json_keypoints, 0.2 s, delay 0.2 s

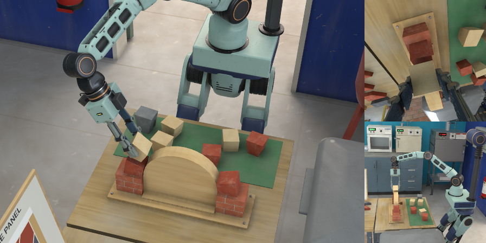R 613 -136 179, -1 49 -87, -100 -1 0, 49. Base. Camera 1745 302 1372, -71 -19 -68, -27 96 1
{"arm": {"points": [613.9, -194.7, 283.2, 647.4, -135.4, 178.6, 578.5, -135.9, 178.9]}, "base": [0.0, 0.0, 0.000]}

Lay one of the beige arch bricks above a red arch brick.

{"arm": {"points": [613.6, -194.0, 280.5, 642.6, -134.4, 176.2, 583.0, -134.5, 176.5]}}
